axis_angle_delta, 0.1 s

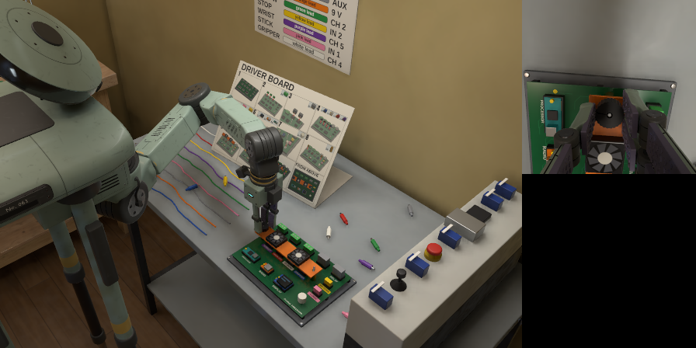R 491 -229 78, 0 1 -100, 100 6 0, 24. Base. Camera -127 -913 995, 51 58 -63, 74 -67 0

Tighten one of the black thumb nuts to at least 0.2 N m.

position: -0.1 -0.1 0.0; rotation: 0.00 0.00 -1.00 9.0; gripper: 1.4
base: 0.0 0.0 0.0
